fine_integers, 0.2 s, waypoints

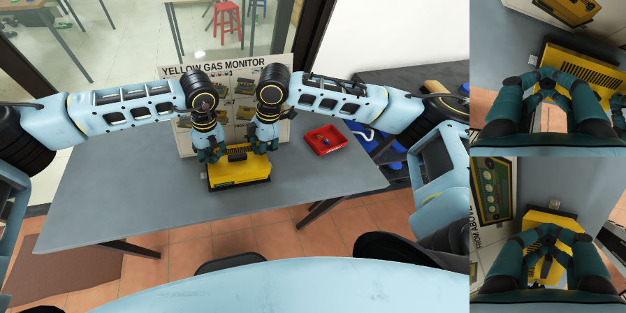R 433 -157 102, 0 0 -100, -98 -22 0, 0, tips 19 -2 130, 19 4 130, -19 3 130, -19 -4 129. L 433 -2 106, 0 0 -100, 30 -95 0, 0, tips 19 2 130, 19 -5 130, -19 -3 130, -19 3 130. Base. Head -11 56. Camera 124 -14 550, 55 -11 -83, -19 -98 0
43306,-15738,10247,24460,-19656,-44,0,1895,-212,12957,1857,429,13000,-1857,288,13004,-1857,-370,12936,43274,-151,10605,-31057,-4736,53,0,1901,175,12992,1857,-457,13007,-1857,-293,12957,-1857,317,13007,0,0,0,-1910,9782

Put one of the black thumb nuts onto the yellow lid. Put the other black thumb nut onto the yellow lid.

43320,-15778,10182,17214,-26290,42,16,1870,563,12599,1857,-971,12300,-1857,-1112,12305,-1857,830,12336,43283,-190,10550,-29681,-10030,18,0,1901,-525,12692,1857,643,12407,-1857,707,12457,-1857,-783,12407,6,-9,-2,-1917,9778
